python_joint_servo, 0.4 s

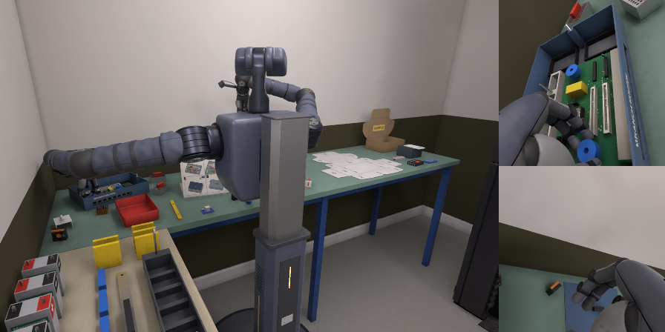R joints 112 37 -85 100 73 -104 85, 561 -179 328, 0 1 -100, 88 -47 0, 29, tips 15 25 124, 24 69 125, 7 69 125, -10 40 66, -21 39 60. L joints 62 70 -66 54 120 -68 -74, 534 558 39, 0 0 -100, -69 73 0, 19, tips 19 -30 124, 24 -64 125, 5 -62 125, -9 -41 57, -21 -41 52. Torso joints 693. Base. Camera -792 479 547, 84 -44 -31, -47 -89 1
right.servo_j([1.956, 0.653, -1.480, 1.745, 1.274, -1.816, 1.476])
right.gripper.move(0.029)
right.move_thumb(0.015, 0.025, 0.124)
right.move_index(0.024, 0.069, 0.125)
right.move_middle(0.007, 0.069, 0.125)
right.move_ring(-0.010, 0.040, 0.066)
right.move_little(-0.021, 0.039, 0.060)
left.servo_j([1.077, 1.229, -1.160, 0.940, 2.102, -1.194, -1.295])
left.gripper.move(0.019)
left.move_thumb(0.019, -0.030, 0.124)
left.move_index(0.024, -0.064, 0.125)
left.move_middle(0.005, -0.062, 0.125)
left.move_ring(-0.009, -0.041, 0.057)
left.move_little(-0.021, -0.041, 0.052)
torso.move(0.693)
base.move(0.000, 0.000, 0.000)

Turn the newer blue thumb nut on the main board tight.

right.servo_j([1.955, 0.652, -1.480, 1.742, 1.274, -1.815, 1.475])
right.move_thumb(0.016, 0.025, 0.124)
right.move_ring(-0.010, 0.041, 0.066)
left.servo_j([1.024, 1.384, -1.214, 1.275, 1.884, -0.810, -0.601])
left.gripper.move(0.026)
left.move_thumb(0.020, -0.026, 0.124)
left.move_index(0.024, -0.068, 0.125)
left.move_middle(0.005, -0.066, 0.125)
left.move_little(-0.021, -0.040, 0.052)
